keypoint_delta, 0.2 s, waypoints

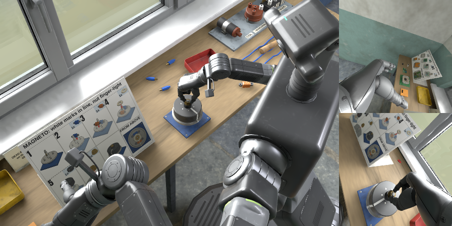R 51 1112 853, 1 100 1, -98 0 20, 5, tips 18 32 124, 16 59 126, 6 45 63, -10 43 56, -22 42 51. L -274 775 293, -66 65 38, 38 -14 91, 96, tips 15 12 123, 21 -106 124, 4 -106 125, -13 -107 122, -28 -104 102. Base. Camera 1237, -1 81 58, 100 2 0

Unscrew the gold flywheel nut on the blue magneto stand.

R501500501493500509503500488t499537481i508461477m500500500r499500500l500500500 L500500500500500500500500500 B500500500
